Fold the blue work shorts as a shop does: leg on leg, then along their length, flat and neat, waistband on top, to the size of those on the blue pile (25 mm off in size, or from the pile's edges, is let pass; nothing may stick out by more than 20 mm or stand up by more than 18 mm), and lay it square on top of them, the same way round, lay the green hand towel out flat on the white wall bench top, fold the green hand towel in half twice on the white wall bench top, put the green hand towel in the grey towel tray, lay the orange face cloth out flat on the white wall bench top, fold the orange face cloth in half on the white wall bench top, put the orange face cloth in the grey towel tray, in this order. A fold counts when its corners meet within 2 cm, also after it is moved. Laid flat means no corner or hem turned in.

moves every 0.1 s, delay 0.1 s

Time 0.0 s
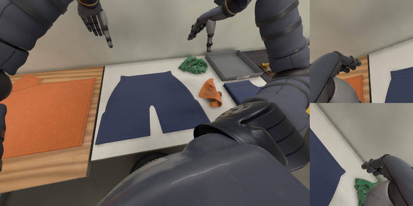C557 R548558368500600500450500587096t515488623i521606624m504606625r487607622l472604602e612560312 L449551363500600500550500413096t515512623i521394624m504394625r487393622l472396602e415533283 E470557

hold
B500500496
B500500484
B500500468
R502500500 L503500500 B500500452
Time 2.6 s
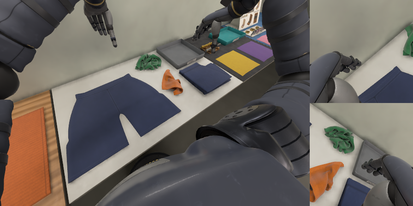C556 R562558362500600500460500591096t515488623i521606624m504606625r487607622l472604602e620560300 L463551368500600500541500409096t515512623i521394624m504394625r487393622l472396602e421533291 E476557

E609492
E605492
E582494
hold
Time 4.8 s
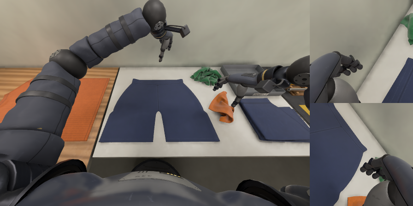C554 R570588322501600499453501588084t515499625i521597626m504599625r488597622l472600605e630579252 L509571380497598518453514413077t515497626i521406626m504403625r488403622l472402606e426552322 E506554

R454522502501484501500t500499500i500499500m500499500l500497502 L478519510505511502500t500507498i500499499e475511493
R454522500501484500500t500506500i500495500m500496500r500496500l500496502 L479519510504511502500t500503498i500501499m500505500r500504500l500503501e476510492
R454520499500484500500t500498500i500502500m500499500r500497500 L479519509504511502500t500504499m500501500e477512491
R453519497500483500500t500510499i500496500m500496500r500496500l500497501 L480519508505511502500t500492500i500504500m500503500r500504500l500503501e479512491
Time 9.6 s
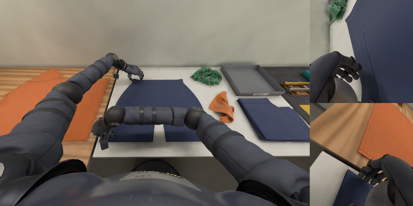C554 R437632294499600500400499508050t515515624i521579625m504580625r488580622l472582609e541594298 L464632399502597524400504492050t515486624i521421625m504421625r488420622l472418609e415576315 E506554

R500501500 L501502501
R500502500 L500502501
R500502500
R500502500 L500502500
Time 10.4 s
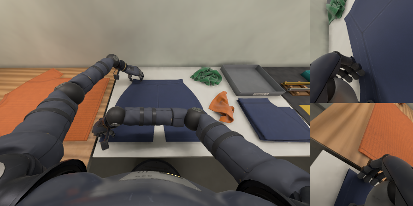C554 R437634294499600500400499508050t515515624i521579625m504580625r488580622l472582609e541595298 L465633400502597524400504492050t515486624i521421625m504421625r488420622l472418609e417576315 E506554

L500502501
R500502500 L501502501
R500502500 L501501500
L500501500
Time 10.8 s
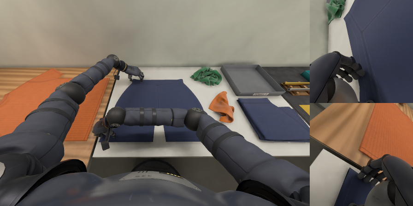C554 R437635294499600500400499508050t515515624i521579625m504580625r488580622l472582609e541595298 L465634400502597524400504492050t515486624i521421625m504421625r488420622l472418609e417577315 E506554

R500502500 L500502500
L500503500
L500502500
hold
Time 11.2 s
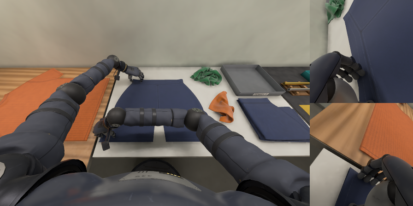C554 R437635294499600500400499508050t515515624i521579625m504580625r488580622l472582609e541596298 L465635400502597524400504492050t515486624i521421625m504421625r488420622l472418609e418577315 E506554

hold
R500501500
L500502501
R500502500
R500502500 L500502501
R500503500 L500503501i500499500
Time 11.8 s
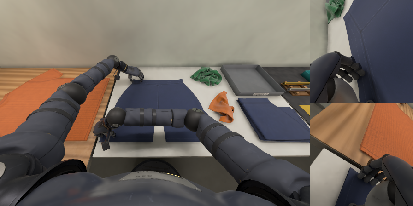C554 R437636294499600500400499508050t515514624i521579625m504580625r488580622l472582609e541596298 L465635400502597524400504493050t515486624i521421625m504421625r488420622l472418609e419577316 E506554

Lt500499500
hold
L500504501
hold
Rt501500500
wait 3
R501503500m499499501
Rt502500500 Li501498500
Lt500498500
hold
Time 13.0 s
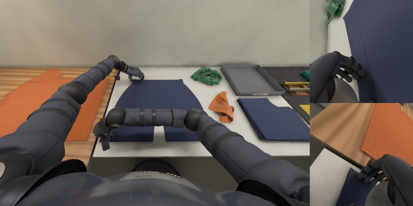C554 R437636295499600500400499507050t514514624i521579625m504579626r488580622l472582609e541596298 L465635401502597525400504492050t515486624i522421625m504421625r488420622l472418609e419577316 E506554

hold
R501504501500500500500t502501501m501500500 Li500499501
hold
L500505500
R500504500t502500500
R501504500t501504500i500498500m500498500r500493500l500493500 Lt500496500i500502500m500501500r500507500l500507500
R502503500t501512498i500494499m500496499 L501505501t501488499i500507499m500503499
R503503500t502523495i500489498m500493498 Lt502477496i499513498m500506499
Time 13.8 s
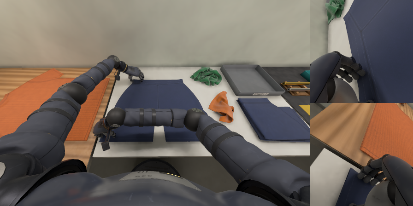C554 R437636295499600500400499507048t514515625i521578625m504578626r488577622l472578609e541596298 L465635401503597525400505492048t515484624i521422626m504421625r488423622l472421609e419577316 E506554

R503504501t504534490i499482496m500490497r500496500l500497500 L502504501t503466490i499519496m500510498r500504500l500503500
R502503500t504532489i499483496m500489497r500496500l500496500 L501504501t503469489i499519495m500511498r500504500l500504500
R502503500t503518494i500488498m500492499r500494500l500495500 L501504500t501483494i500513497m500510498r500507500l500507500
R502502500t500503500m500494500r500493500l500493500 L501503500t499499501i500506500m500506500r500508500l500508500
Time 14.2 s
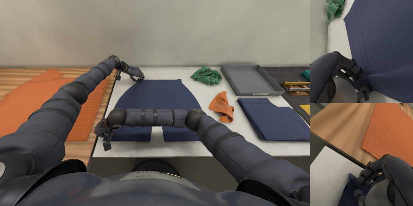C554 R438636294499600500400499507002t517547616i520562622m504567622r488571622l472573609e542596298 L466636401503597524400505493005t518455617i520437623m504432623r488429622l472427609e420577316 E506554

R503502500t499496504i500497501m500497502r500493500l500493500 L502503500t499504503i500504501m500502501r500507500l501507500
Rt499493504i500499501r500494500l500494500 L502504501t499505503i500503500l501504500
R503503500t499492504r500495500l500495500 L502505501t499509503i501498501m500499501r500499500l500499500
R504504500t499494503i500501501l500498500 L502505501t498511503i501495501
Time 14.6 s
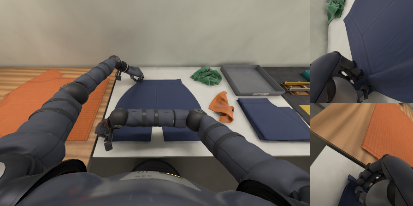C554 R439636294498600500400498507005t516542620i521560623m504563624r488563622l472565609e543597298 L467636401503597525400505492007t517460621i520440623m504435624r488437622l473435609e420577316 E506554

Rt499492503i500503501m500501501r500501500l500501500 L502504500t499511503i501494502m500499501l500497500
R504505501t499493503i500504502m500502502r500499500l501499500 L503504500t499503502i500495502r500504500l500504500
R504505501t500499501i500501501m500500501 L502505501t501491498i500501500m500502499
R504505501t501509497i500495499m500497499r500498500 L502505501t502478493i500507498m500505498
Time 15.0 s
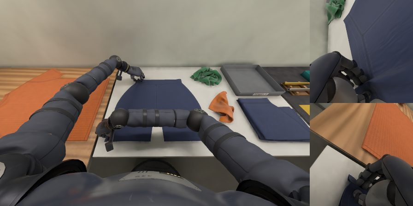C554 R439636294498600500400498507010t516538622i521562624m504564625r488562622l472564609e544597298 L468636401503597525400505492018t515469624i521439624m504434625r488436622l472434609e421577317 E506554

R504505501t502519492i500489496m500493498r500498500l500498500 L502505501t504468485i500514495m500509497
R504504501t503525488i500485495m500492497r500498500 L502504500
R504504500t503522489i500487495m500493498 L502504500t503477488m500506498r500501500l500501500
R504504500t503522489i499486495m500493498r500498500l500499500 L502505500i499513496r500502500l500502500
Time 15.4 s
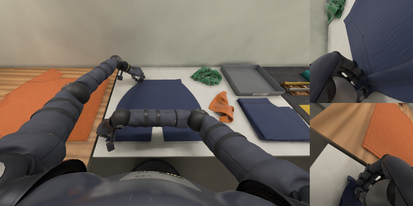C554 R441636294498600500400498507000t516545620i521559624m504560623r488559622l473561609e545597298 L469636401503597525400505492002t517458621i521441623m504439623r488439622l472437609e422577317 E506554

R504504500t503522488l500498500 L503505500t503477488i499514495m501506498
R504505501t503522488i499484494m501492497r500498500 L503505500t503476488i499515495r500502500l500502500
R504505501t503523488r500498500l500498500 L503505501m500506498
Lm500506498r500502500l500502500
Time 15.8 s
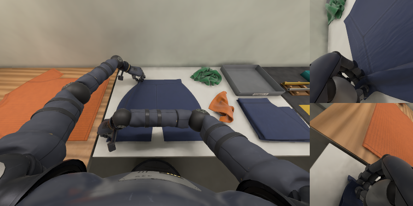C554 R441636294498600500400498507000t516546620i521559624m504560624r488558622l472559609e546597298 L470636401503597525400505492002t517458621i522441624m505440623r488441622l472439609e422577317 E506554

R503505501m500491497r500498500l500499500 Lt502475487i498516495m500507498
Rt503523487i498483493l500499500
Rl500499500 L501505500i499516494r500501500
Ri498482493r500498499l500499500 Lt503473486i500517493m500507497r500502500l500502500
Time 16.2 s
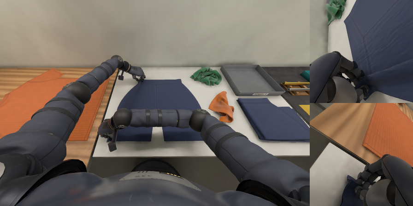C554 R442636294498600500400498507000t516546621i521560624m503559624r488556622l472558609e546597298 L470635401503597525400505492002t516458622i520442624m504441624r488443622l472441609e422577317 E506554

hold
L500505500
Rm501491497
hold
Rt504524487l500499500
Lm501508497
R502497501 L501502500
R503483502499499498500 L502495500
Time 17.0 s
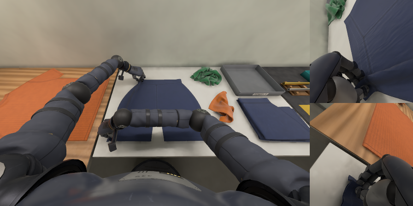C554 R442635294499600500400499507000t515546621i520560625m504559625r488555622l472556609e546597298 L470635401503597525400505492001t517458622i521441624m504442624r488445622l472443609e422577317 E506554

R503471502499498499500i500481493m501491496r500499500e500480513 L503489500500499501500t503472486i499518493
R505467501e502471518 L504485499501498500500
R508468499500498500500m501491496e506467518 L504484499r499501500l501501500
R510469499t504524486i500480492r500499500l500499500e508466517 L506484500501499500500t503472485m500508497
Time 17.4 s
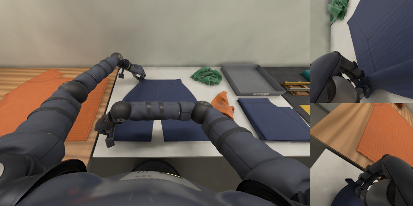C554 R445623294499600500400499505000t515546621i520560625m504558625r488555622l472556609e548586305 L472630401502597525401504491001t517457622i521440625m505441624r488445622l472443609e419575316 E506554

R513470500500498500500m500491496e510466515 L508485500502499500500
R515471501t504525486e513466514 L508486500502498499500i499520492m500509496r500501500l500501500
R517471501500498500500m500491496e515465512 L509485500
R518473500r500499500e518464510 L511486500501499500500
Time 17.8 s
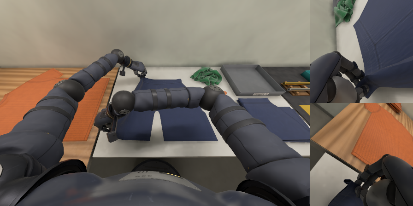C554 R451610294499600500400499502000t516547621i522559625m504557624r488554622l472555609e553571311 L475624401502596527401505489001t516457622i520440625m504442625r487446622l473444609e418573316 E506554

R521474500500498500500 L512487500501499500500
R523475500499498500500 L512488500501498500500
R525476500499498499500 L513489500
R526478500500498499500 L514489500501499499500
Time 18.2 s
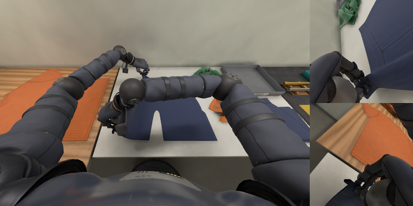C554 R460599294500600500400500499000t516547621i522559625m504557624r488553622l472555609e562562312 L480618401501596529401505487001t516457622i520440625m504442625r487446622l472444609e419571317 E506554

R528479500500498500500 L515490500501499499500
R529481500 L515490500501498499500
R531482501500499500500 L516491500501498500500
R532484501500498499500e530497494 L516492500502499500500
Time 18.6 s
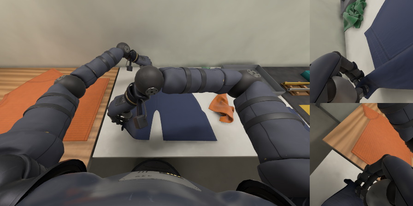C554 R473590295499600500400499497000t516547621i522559625m504557624r488553622l472555609e574559311 L487614401502595530401507485001t516457622i520440625m504442625r487446622l472444609e421570318 E506554

R533486500499498499500e529501492 L517493499
R534488500499498500500 L517494500501499500500
R535490500500498500500 L517495500501498500500
R535492500500498499500 L518496500501498499500
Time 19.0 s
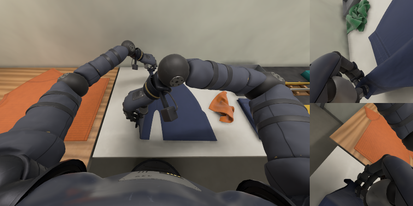C554 R488585295499600500400499494000t516547621i522559625m504557624r488553622l472555609e588559307 L494611401501595532402507483001t516457622i520440625m504442625r487446622l472444609e424568320 E506554

R536493500500498499500 L518496500
R536495501500498500500 L517497500501499499500e509495503
R536498501 L517499499502499500500
R537500500499498500500 L518499499502498500500
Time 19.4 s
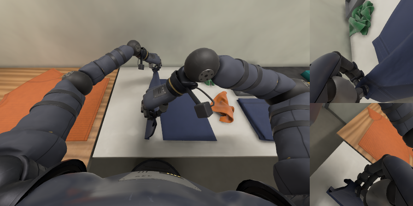C554 R503583295499600500400499492000t516547621i522559625m504557624r488553622l472555609e603560298 L502611401502594533402508482001t516457622i520440625m504442625r487446622l472444609e428567321 E506554

R537501500 L518500500
R536503500500498499500 L517501500501499499500
R527504500 L513502500
R513502500
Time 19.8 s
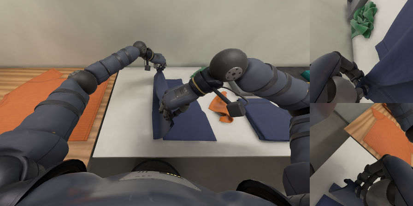C554 R518584295499600500401499489000t516547621i522559625m504557624r488553622l472555609e615562287 L509611401502594535402509480001t516457622i520440625m504442625r487446622l472444609e432568322 E506554

hold
L499500500
hold
hold
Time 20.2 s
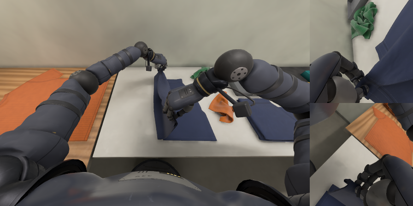C554 R519584295500600499401500489000t516547621i522559625m504557624r488553622l472555609e616562287 L509611401502594535402509480001t516457622i520440625m504442625r487446622l472444609e433568322 E506554

hold
L501500499
hold
hold
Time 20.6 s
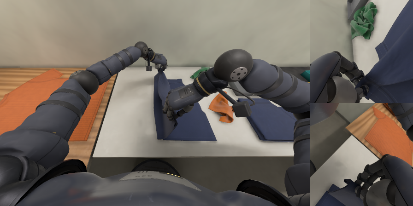C554 R519584295500600499401500489000t516547621i522559625m504557624r488553622l472555609e616562287 L509611401502594535402509480001t516457622i520440625m504442625r487446622l472444609e433568322 E506554

hold
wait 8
R514503500500499500500 L507502500501499500500
R529507500500498500500 L514503500501498500500
R536510499 L518504499501498500500t504472485
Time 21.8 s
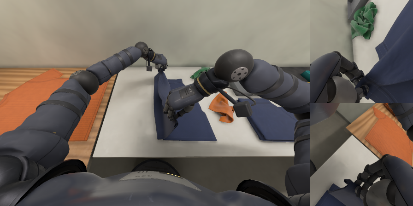C554 R523585295500600499401500488000t516547621i522559625m504557624r488553622l472555609e621562281 L511612401502594535403510480001t516457622i520440625m504442625r487446622l472444609e436568322 E506554

R535512499500498500500 L517504499
R532514500 L515507499502499499500
R529515501500498500500e517498468 L512508500
R528517500 L512508500501499500500
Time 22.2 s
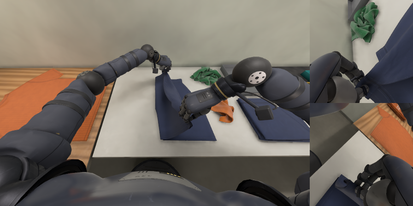C554 R537591296500600500401500486000t516547621i522559625m504557624r488553622l472555609e629563266 L518614401502593537403511478001t516457622i520440625m504442625r487446622l472444609e440569322 E506554

R528519500500498500500 L513508500501498500500
R527521500 L513509499
R525521500500498499500 L510510500502499499500
R522522500500498499500 L509511500502499499500
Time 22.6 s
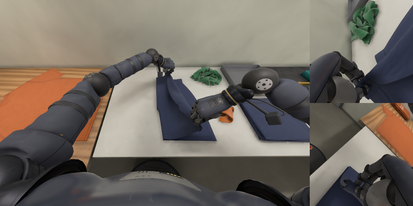C554 R549600296499600500401499483000t516547621i522559625m504557624r488553622l472555609e634563255 L523618401501592538404511476001t516457622i520440625m504442625r487446622l472444609e444571322 E506554

R520524500500498500500 L508512500
R519526500 L508511500501498499500
R518526500500499500500 L508512499
R515527500500498499500 L505513500502499500500
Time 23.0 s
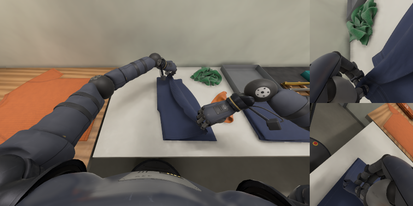C554 R558610296499600499402499481000t516547621i522559625m504557624r488553622l472555609e636563247 L527623401502592540404513474001t516457622i520440625m504442625r487446622l472444609e448574321 E506554

R512528500500498499500 L504513500502499500500
R509528500500498500500 L504513500501499499500
R508528500500498500500 L503513500501498499500
R505529500500498500500 L501514499
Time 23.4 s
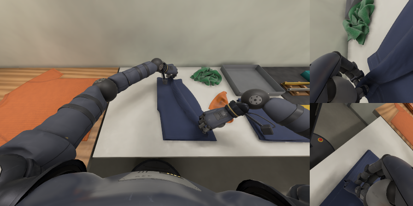C554 R563622296500600499402499478000t516547621i522559625m504557624r488553622l472555609e636566246 L529629401502591542405514473001t516457622i520440625m504442625r487446622l472444609e451577320 E506554

R503528499 L500513499501499500500e501503499
R501517499 L500508500
hold
R500500500
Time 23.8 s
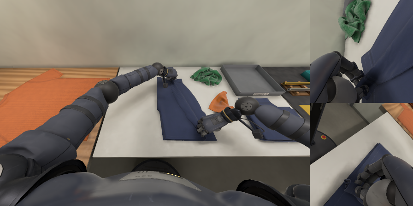C554 R564632296500600499403499477000t516547621i522559625m504557624r488553622l472555609e635568246 L529633401501590543405515472001t516457622i520440625m504442625r487446622l472444609e451578319 E506554

hold
hold
R502500501t502517492i498485495m501494498r500502500l500501500 L502501501t502480490i501516494m500506497r500499500l500498500
R504500501t500499500i499495498m500500499r500506500l500506500 L504500501t500498498i501506498m500501499r500494500l500494500
R506501501t499486503i499503500m500505501r500508500l500507500 L505500502t499511502i501498500m500496501r500491500l499491500
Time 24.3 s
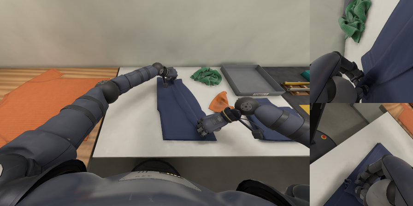C554 R565632296500600499403500477000t516546621i522559626m504557625r488554621l472556609e635568246 L530633401501590543405515472001t516457622i521440625m504441625r487446622l472444609e452578319 E506554

R506501501t499486503i499502500m500504501l500507500 L505500502500501499500t498512502l500493500
R505500502t500481503i499508500m500509501r500508500l500508500 L506500502t498515502i500493500m500493500r500493500l500493500
R505500502t500491501i500504500m500504500r500504500l500504500 L506500501t499512501i500495500m500496500l501496500
R505500502t500492500i500506500m500507500r500507500l500507500 L505500501t500513501i500494500m500494500r500494500l500494500
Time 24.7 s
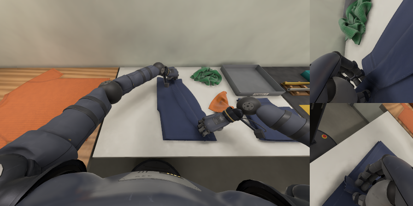C554 R567632297500600499403499477019t515530624i521563625m504563625r488563621l472565609e636567245 L532633401502591542405515473018t515470624i521436625m504436625r487436622l472434609e456578319 E506554

R505501501t500498500i500503500m500503500r500504500l500503500 L505500502t500511500m500497500
R505501502t500495500i500506500m500506500r500507500l500507500 L506500502501501500500t500511500i500495500m500495500r500494500l500494500
R506500502t500497500i500503500m500503500r500504500l500504500 L505500502t500509500i500496500m500496500
R506500502t500495500i500506500m500506500r500506500l501506500 L505500501t500509500i500495500m500495500r500495500l500495500
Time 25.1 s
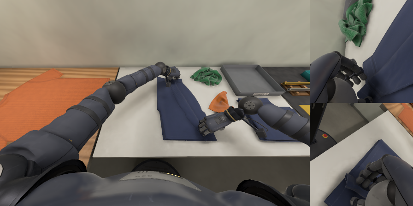C554 R569632298500600499403499477029t515525624i521569625m504569625r488570622l472571609e636567244 L535633402503590543405515474035t515481624i521431625m504431625r487430622l472428609e460577318 E506554

R505500502i500503500m500503500r500503500 L505500501t501508500i500494500m500494500r500495500l500494500
R505501501t500494500i500506500m500506500r500505500l500505500 L505500502r500495500
R506501501t500497500i500503500m500503500r500503500l500503500 L505500502500501500500t501506499i500494500m500494500r500494500l500494500
R506500502t500494500i500506500m500505500r500505500l500505500 L505500502
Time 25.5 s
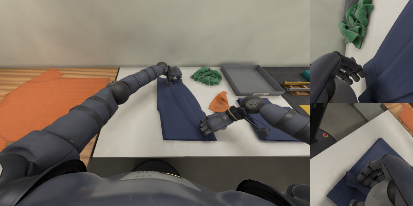C554 R572632298500600499403499477040t515520624i521574625m504575625r488575622l472577609e636566244 L537633403503590543405515474050t515489624i521424625m504424625r487424622l472422609e464576317 E506554

R505500502t500497500i500503500 L506500502t501505499i500495500m500495500r500495500l500495500
R505500502t500494500i500506500m500506500r500506500l500505500 L506500502t501502500
R506501501t500497500i500503500m500503500r500503500 L506500501t501503501i500495500m500495500r500495500l500496500
R506501501t500494500i500506500m500506500r500506500l500506500 L505500501500501499500l500496500
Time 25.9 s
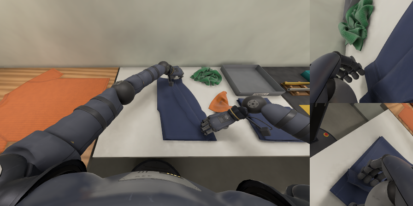C554 R574633299500600499403499477050t514515624i521580625m504580625r488580622l473582609e636566243 L539633404503590543405515474060t515494623i521419625m504419625r487419622l472416609e470575316 E506554

R505501502m500504500l500504500 L505501501t500500501
Rr500503500 Lt500497501
R501500501 Lt500495501
L500501501t501494500
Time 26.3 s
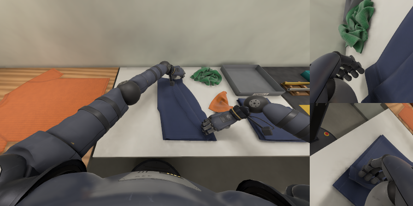C554 R576633299500600499403499477060t514510624i521584625m504584625r488585622l472587609e636566243 L541633404504590543404516475065t515496624i521416625m504416625r487416622l472413609e474574315 E506554

Lt501494500
R500500500 Lt501495500
Lt501496500
Lt501496500
